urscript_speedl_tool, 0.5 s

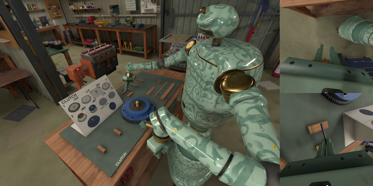R -179 686 1007, -27 87 -42, -48 -50 -72, 5. L 51 542 293, 0 100 0, 78 0 62, 21. Base. Camera 750, -4 59 80, 100 7 0

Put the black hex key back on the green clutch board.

speedl(in_tool([0.000, -0.019, 0.008, 0.00, 0.01, -0.02]), a=5) # right
rq_move(243) # right
speedl(in_tool([0.000, 0.000, 0.000, 0.00, 0.00, 0.00]), a=5) # left
rq_move(206) # left
set_base([0.000, 0.000, 0.000])
